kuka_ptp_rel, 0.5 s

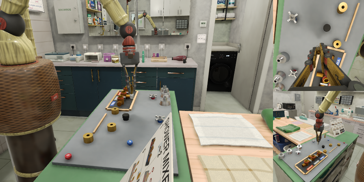R joints -6 29 27 91 -15 31 -89, 624 22 1025, 6 -13 -99, -96 -29 -2, 9. Torso joints 412. Base. Camera 777 -818 1307, -14 93 -33, 99 14 -2

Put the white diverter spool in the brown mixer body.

PTP_REL {A1 -11.30, A2 -3.00, A3 2.36, A4 3.17, A5 -0.47, A6 -0.78, A7 15.84}
GRIP(0.0)
